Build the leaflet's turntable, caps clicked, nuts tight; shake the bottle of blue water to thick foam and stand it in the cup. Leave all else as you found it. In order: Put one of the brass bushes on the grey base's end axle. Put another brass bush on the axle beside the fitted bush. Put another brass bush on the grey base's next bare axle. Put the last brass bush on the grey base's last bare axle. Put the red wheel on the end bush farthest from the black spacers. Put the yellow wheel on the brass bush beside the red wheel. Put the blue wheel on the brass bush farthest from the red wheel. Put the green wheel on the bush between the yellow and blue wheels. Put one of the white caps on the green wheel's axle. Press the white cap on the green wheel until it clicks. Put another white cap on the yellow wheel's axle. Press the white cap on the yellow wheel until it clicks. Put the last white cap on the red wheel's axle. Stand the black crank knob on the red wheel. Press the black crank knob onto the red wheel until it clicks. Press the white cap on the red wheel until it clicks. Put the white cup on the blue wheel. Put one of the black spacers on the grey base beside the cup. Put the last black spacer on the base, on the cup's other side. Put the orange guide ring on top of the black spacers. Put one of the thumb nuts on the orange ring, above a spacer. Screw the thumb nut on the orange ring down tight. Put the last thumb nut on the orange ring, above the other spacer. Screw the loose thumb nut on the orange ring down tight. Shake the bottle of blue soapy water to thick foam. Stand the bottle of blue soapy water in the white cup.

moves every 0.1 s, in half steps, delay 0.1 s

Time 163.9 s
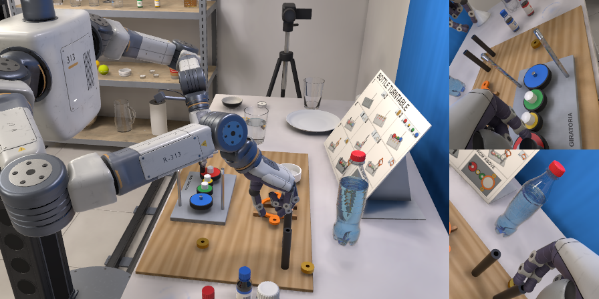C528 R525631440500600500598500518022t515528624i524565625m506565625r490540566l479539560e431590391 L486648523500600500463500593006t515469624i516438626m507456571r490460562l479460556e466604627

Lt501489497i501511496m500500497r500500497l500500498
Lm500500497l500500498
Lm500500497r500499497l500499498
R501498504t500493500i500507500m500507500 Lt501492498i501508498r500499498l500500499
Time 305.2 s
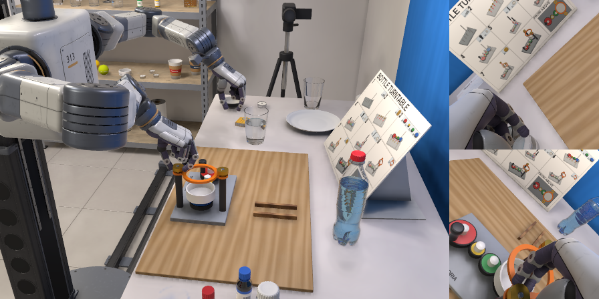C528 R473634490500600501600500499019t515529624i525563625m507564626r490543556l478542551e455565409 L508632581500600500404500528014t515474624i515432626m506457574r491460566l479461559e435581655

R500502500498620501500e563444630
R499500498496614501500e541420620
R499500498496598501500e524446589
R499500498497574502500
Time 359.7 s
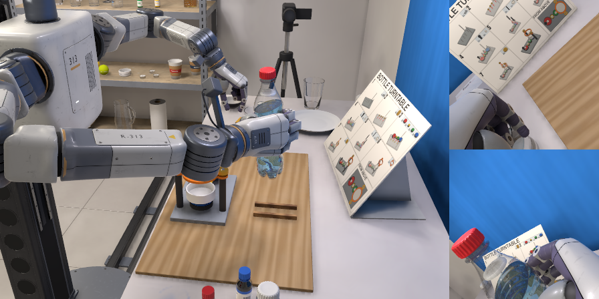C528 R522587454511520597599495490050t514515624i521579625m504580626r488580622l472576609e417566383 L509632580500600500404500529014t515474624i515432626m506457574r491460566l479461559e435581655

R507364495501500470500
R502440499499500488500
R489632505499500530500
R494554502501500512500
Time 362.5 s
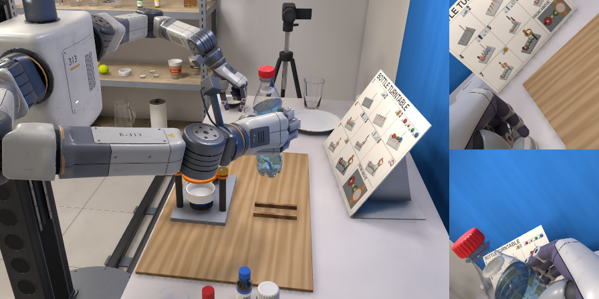C528 R522586454511520597599494490050t514515624i521579625m504580626r488580622l472576609e417565383 L509632580500600500404500529014t515474624i515432626m506457574r491460566l479461559e435581655

R507368495499500471500
R500442497501500487500
R488630504501500529500
R495554503501500512500
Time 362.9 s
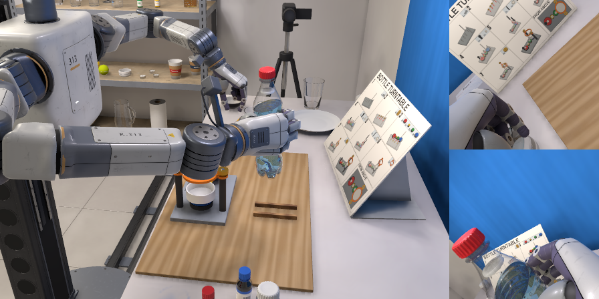C528 R522587454511520597599495490050t514515624i521579625m504580626r488580622l472576609e417565383 L509632580500600500404500529014t515474624i515432626m506457574r491460566l479461559e435581655

R508366497499500471500
R502440499499500488500
R488632504499500530500e531520510
R494558502501500512500
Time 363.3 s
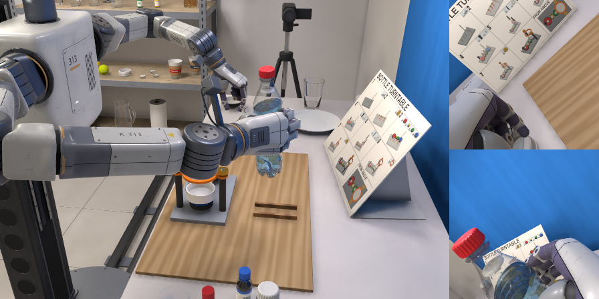C528 R522587454511520597599495490050t514515624i521579625m504580626r488580622l472576609e416565383 L509632580500600500404500529014t515474624i515432626m506457574r491460566l479461559e435581655

R507364495500500468500
R502440499499500488500
R489660505501498536500
R495704503502500545500
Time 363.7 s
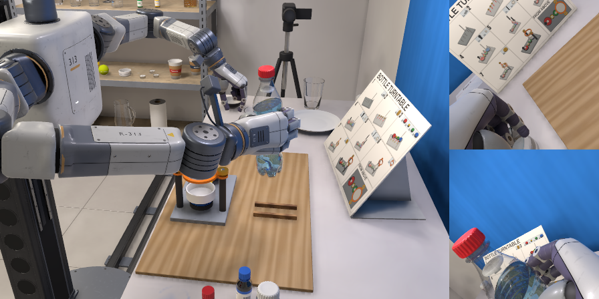C528 R522586454511521597599494490050t514515624i521579625m504580626r488580622l472576609e417564383 L509632580500600500404500529014t515474624i515432626m506457574r491460566l479461559e435582655

R507598495503500522500
R503512498
R492494503
hold
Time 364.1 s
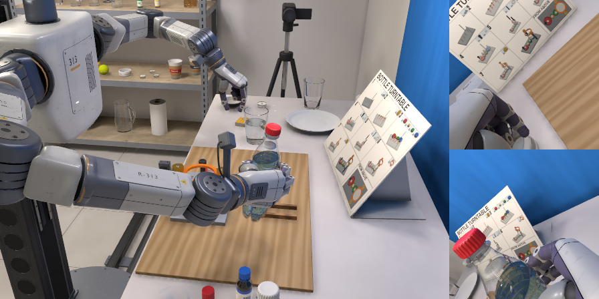C528 R522614454506520598598515491050t513515624i520579625m504580626r488580622l472576609e422571385 L509632580500600500404500529014t515474624i515432626m506457574r491460566l479461559e435582655

hold
R505356497497500468500
R499256498496500446500
R492408503499500481500
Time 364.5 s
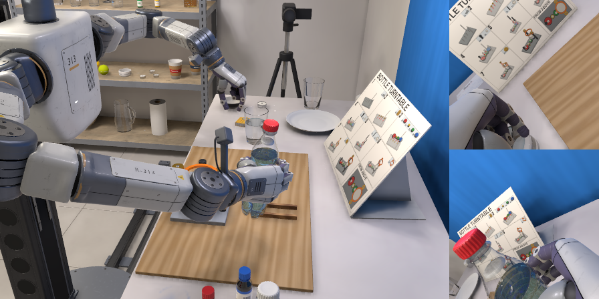C528 R522605454507521598599508491050t512515624i520579625m504580626r488580622l472576609e420569384 L509632580500600500404500528014t515474624i515432626m506457574r491460566l479461559e435582655

R491640504500500532500
R505564497502500513500
R508366494501500470500
R497434500501500487500
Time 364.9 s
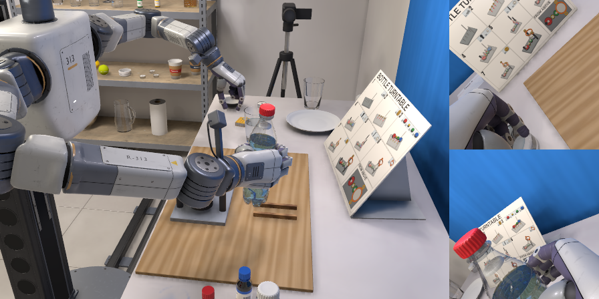C528 R522602454508521597599506491050t512515624i520579625m503580626r488580622l472576609e419568384 L509632581500600500404500528014t515474624i515432626m506457574r491460566l479461559e434582655

R484628509501500529500
R497560502499500513500
R509370496499500471500
R503438498499500488500e492478499
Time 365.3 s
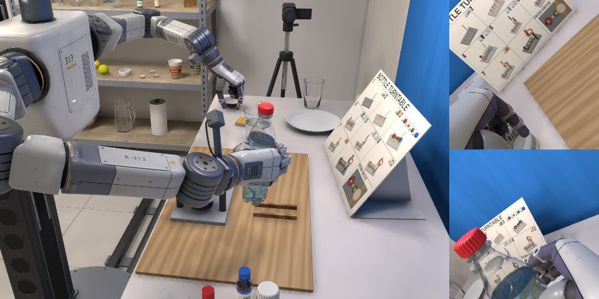C528 R521602455508521597599506491050t513515624i520579625m503580626r488580622l472576609e419569384 L508631581500600500404500528014t515474624i515432626m506457574r491460566l479461559e434582655

R486630505501500529500e527522508
R494556502501500512500
R507368495499500471500
R503442498499500488500
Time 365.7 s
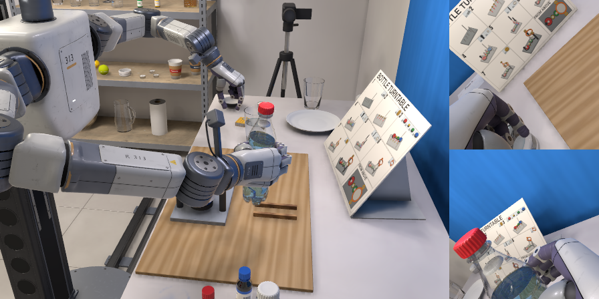C528 R521601455508521597599505491050t513515624i520579625m503580626r488580622l472576609e419568384 L508631581500600500404500528014t515474624i515432626m506457574r491460566l479461559e434581655

R489630505501500529500
R494558502501500512500
R505364497499500471500
R502438499499500488500
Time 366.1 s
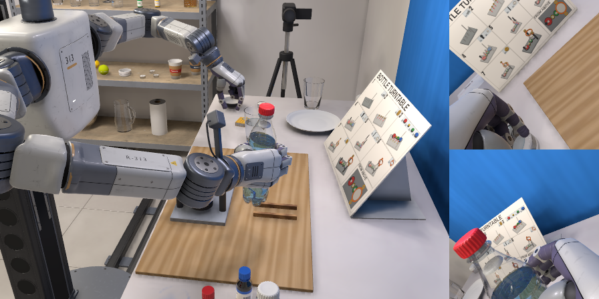C528 R521601455508521597599505491050t513515624i520579625m503580626r488580622l472576609e419568384 L508632581500600500404500528014t515474624i515432626m506457574r491460566l479461559e434581655

R489634505499500530500
R497558502501500512500
R507366495501500470500
R500438497501500487500
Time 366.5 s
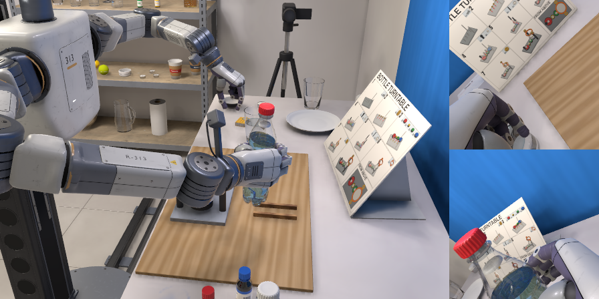C528 R521602455508521597599505491050t513515624i520579625m503580626r488580622l472576609e419568384 L508632581500600500404500528014t515474624i515432626m506457574r491460566l479461559e434581655

R489632505499500530500
R497556502499500513500
R507364495498500470500
R500440497501500487500
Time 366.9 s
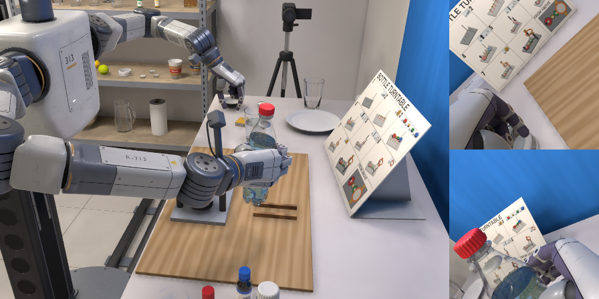C528 R521601455508521597599506491050t513515624i520579625m503580626r488580622l472576609e419568384 L508632581500600500404500528014t515474624i515432626m506457574r491460566l479461559e434581655

R487632506502500530500e527524508
R495556503501500512500e510504503
R507362495498500470500e471466494
R502442499499500488500e485486496
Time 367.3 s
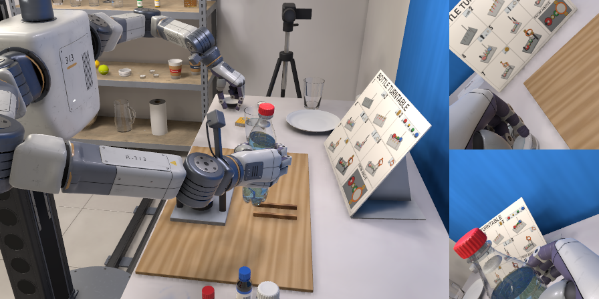C528 R521601455508521597599505491050t513515624i520579625m503580626r488580622l472576609e419568384 L508631581500600500404500528014t515474624i515432626m506457574r491460566l479461559e434581655

R489630505501500529500e530528508
R496560501501500512500
R507366495499500471500
R502440499499500488500
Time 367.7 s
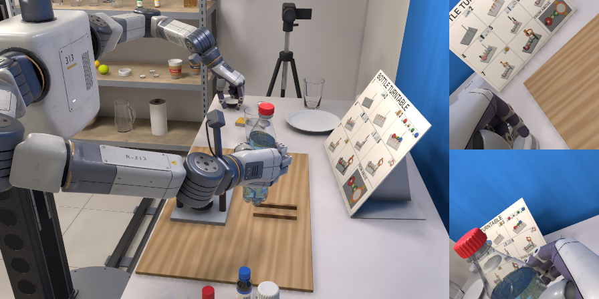C528 R521601455508521597599505491050t513515624i520579625m503580626r488580622l472576609e419568384 L508631581500600500404500528014t515474624i515432626m506457574r491460566l479461559e434581655

R487630506499500530500
R494558502501500512500
R507364495501500470500
R502442499499500488500
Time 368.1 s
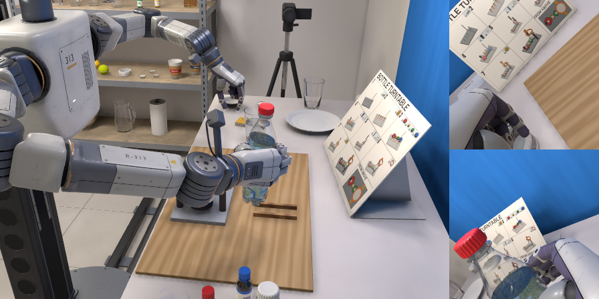C528 R521601455508521597599505490050t513515624i520579625m503580626r488580622l472576609e419568384 L508632581500600500404500528014t515474624i515432626m506457574r491460566l479461559e434581655

R489632505499500530500
R496558501501500512500
R507366495501500470500
R502438499499500488500
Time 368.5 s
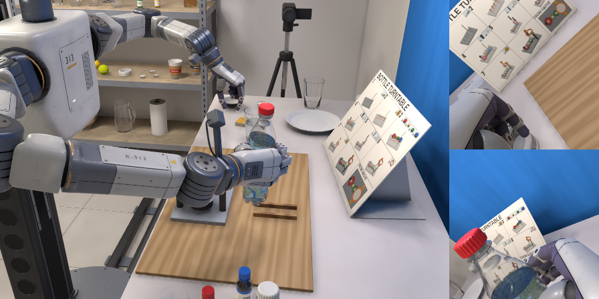C528 R521601455508521597599505490050t513515624i520579625m503580626r488580622l472576609e419568384 L508632581500600500404500528014t515474624i515432626m506457574r491460566l479461559e434581655

R489632505499500530500
R496556501501500512500
R507366495501500470500
R502438499499500488500
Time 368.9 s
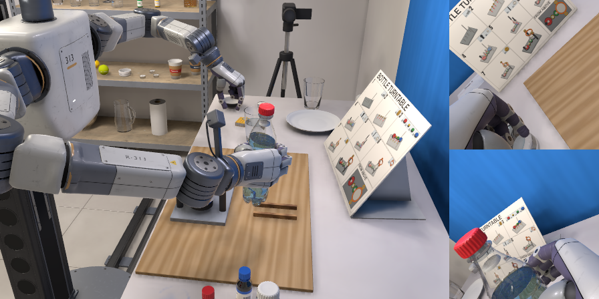C528 R521602455508521597599505490050t513515624i520579625m503580626r488580622l472576609e419568384 L508632581500600500404500528014t515474624i515432626m506457574r491460566l479461559e434581655

R487634506499500530500
R495558503501500512500
R507366495501500470500e478468496
R500442497499500488500
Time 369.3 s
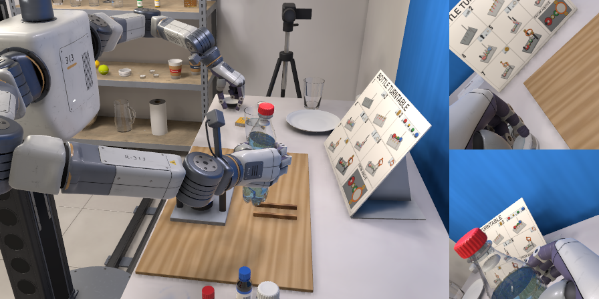C528 R521601455508521597599505490050t513515624i520579625m503580626r488580622l472576609e419569384 L508632581500600500404500528014t515474624i515432626m506457574r491460566l479461559e434581655

R489654505500500534500
R494702502502500545500
R507600495
hold
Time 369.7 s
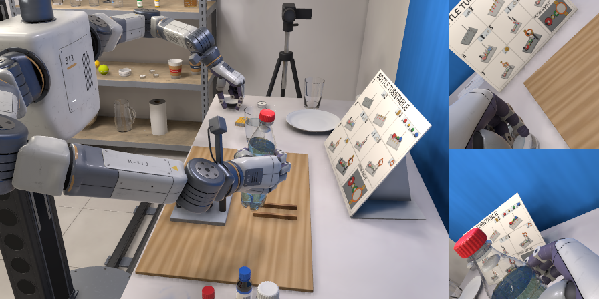C528 R520611455507521597599513491050t513515624i520579625m504580626r488580622l472576609e422570385 L508631581500600500404500528014t515474624i515432626m506457574r491460566l479461559e434582655

R492494503
hold
hold
R506358498498500470500
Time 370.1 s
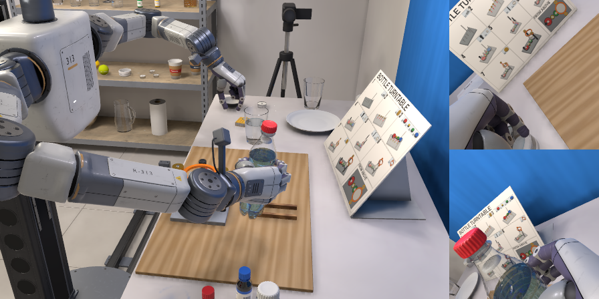C528 R520612455506521598599514491050t513515624i520579625m504580626r488580622l472576609e422571385 L508631581500600500404500528014t515474624i515432626m506457574r491460566l479461559e435582655

R500256500497500448500
R492404503499500481500
R491640504500500532500
R503566498502500513500
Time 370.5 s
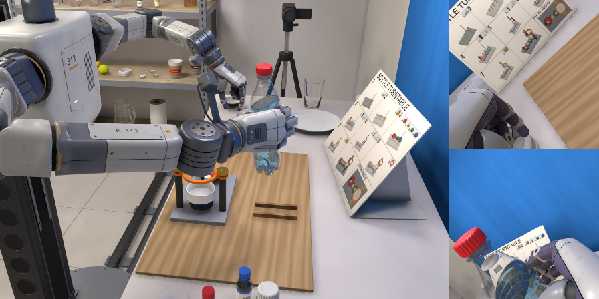C528 R521586454511521597599494490050t514515624i521579625m504580626r488580622l472576609e416564383 L508631581500600500404501529014t515474624i515432626m506457574r491460566l479461559e435582655

R508368494501500470500
R497434500500500486500
R486630508499500530500
R497562502500500514500
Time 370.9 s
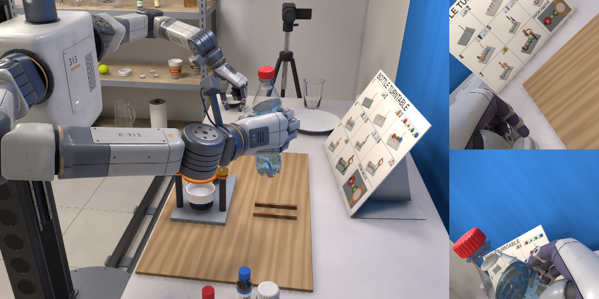C528 R521586454511520597599494490050t514515624i521579625m504580626r488580622l472576609e416565383 L508631580500600500404500529014t515474624i515432626m506457574r491460566l479461559e435582655

R511370495499500471500
R502444499499500488500e492480499
R486632505501500529500
R494556502501500512500
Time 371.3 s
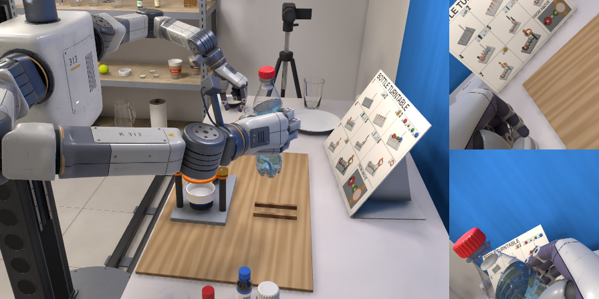C528 R522587454511521597599495490050t514515624i521579625m504580626r488580622l472576609e416564383 L509632580500600500404500529014t515474624i515432626m506457574r491460566l479461559e435581655

R507366495499500471500
R502442499499500488500
R489634505501500529500
R494558502501500512500
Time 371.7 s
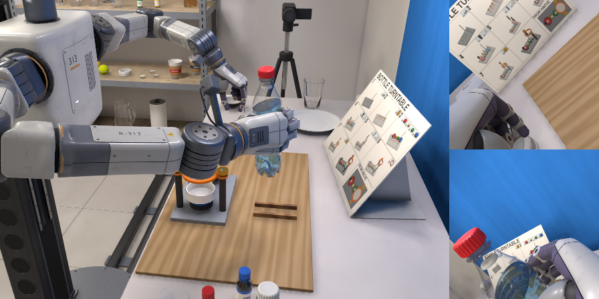C528 R522587454511521597599495490050t514515624i521579625m504580626r488580622l472576609e416564383 L509632580500600500404500529014t515474624i515432626m506457574r491460566l479461559e435581655

R507364495499500471500
R502438499499500488500
R489632505499498530500
R495558503501500512500
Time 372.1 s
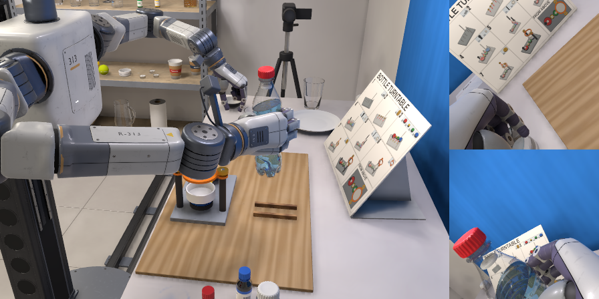C528 R522586454511521597599495490050t514515624i521579625m504580626r488580622l472576609e416564383 L509632580500600500404500529014t515474624i515432626m506457574r491460566l479461559e435581655

R507366495501500470500
R500442497499500488500
R488632504499500530500
R495558503501500512500e512508504
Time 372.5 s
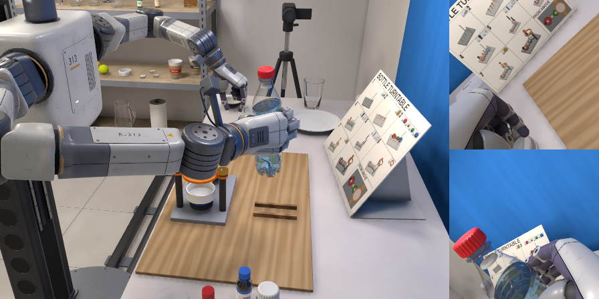C528 R522586454510520597599495491050t514515624i521579625m504580626r488580622l472576609e416565383 L509632580500600500404500529014t515474624i515432626m506457574r491460566l479461559e435581655

R508366497501500470500
R502444499499500488500
R489630505499500530500
R494558502500500514500
